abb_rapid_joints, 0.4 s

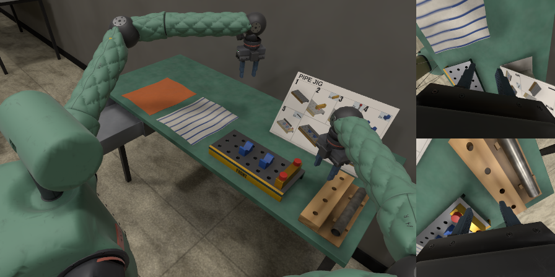R joints 115 35 -110 92 110 -84 64, 837 -142 998, 0 0 -100, -20 -98 0, 60. L joints 127 44 -117 82 115 -93 108, 861 348 1130, 0 0 -100, 96 -27 0, 46. Torso joints 514. Base. Camera 141 -471 1665, 42 64 -64, 85 -52 4
T_ROB_R: MoveAbsJ [115.2,34.6,-110.0,92.2,110.0,-83.8,64.4], vmax, fine, tool0;
T_ROB_R: g_MoveTo 59.7;
T_ROB_L: MoveAbsJ [126.7,43.6,-116.7,82.2,114.9,-93.2,107.8], vmax, fine, tool0;
T_ROB_L: g_MoveTo 45.7;
Set_torso [514.4];
Set_base [0.0,0.0,0.0];

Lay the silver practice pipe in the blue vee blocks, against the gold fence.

T_ROB_R: MoveAbsJ [113.8,38.8,-109.4,88.3,108.0,-86.1,39.4], vmax, fine, tool0;
T_ROB_R: g_MoveTo 55.3;
